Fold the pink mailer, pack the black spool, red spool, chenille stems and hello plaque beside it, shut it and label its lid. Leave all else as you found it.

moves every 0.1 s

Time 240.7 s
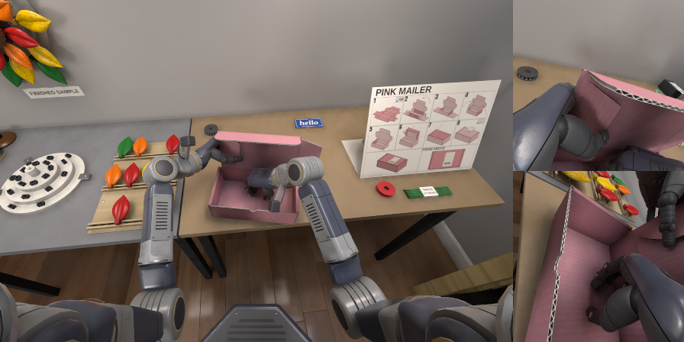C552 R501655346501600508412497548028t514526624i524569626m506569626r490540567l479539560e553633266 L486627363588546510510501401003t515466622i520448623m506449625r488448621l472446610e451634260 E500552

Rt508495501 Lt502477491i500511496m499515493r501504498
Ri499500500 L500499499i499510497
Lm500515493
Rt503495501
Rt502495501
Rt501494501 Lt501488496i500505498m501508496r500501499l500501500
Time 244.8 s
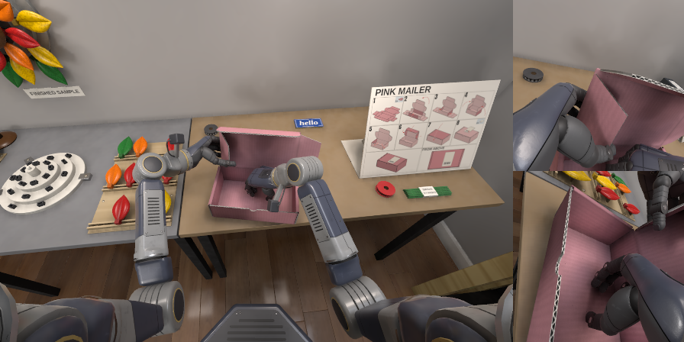C551 R501655346502600508413498549037t511518624i524570626m506569626r490540567l479539560e552633267 L479627364588547506507500400044t516488624i521429625m504428625r488434621l472431609e450633264 E500552

Rt500496501 L492500503500504500500
Rt501498501 L492499504500505500500
Rt502500501 L492499504500505500500
Rt503502501 L491499504500506500500
Rt504503501 L490499504500507500500i499503500
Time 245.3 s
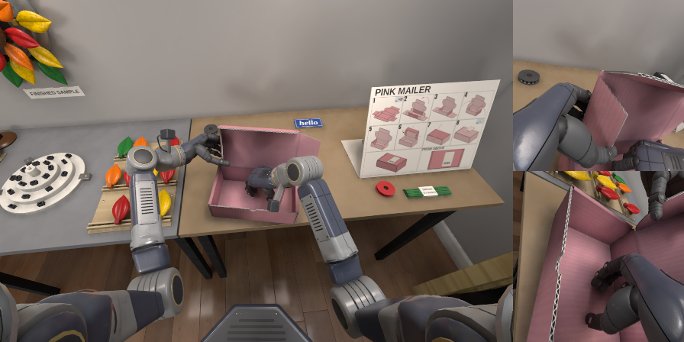C551 R502655346502600508413498549038t511517625i524571626m506569626r490540567l479539560e552633267 L476626364588547497497500400049t517491624i522425626m504428625r488433622l472431609e448631270 E500552

Rt505504500i500502500 L490499504500507500500
Rt505505500 L490500504500506500500r499500500
Rt506506500 L490501503500505500500
Rt507507500i499500501 L490501502500504500500
Rt507508499i499500500 L490501501500504500500
